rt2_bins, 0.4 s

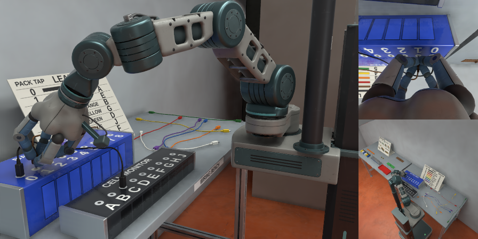R 429 613 137, 61 5 -79, 50 75 43, 4, tips 0 -7 156, 10 0 157, 0 17 155, -17 0 155. Base. Camera -119 1043 360, 45 -87 -23, -89 -46 -1

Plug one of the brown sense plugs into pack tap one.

0 128 128 124 127 129 128 255 128 128 128 128 128 128 128 128 128 128 128 128 128 128 128
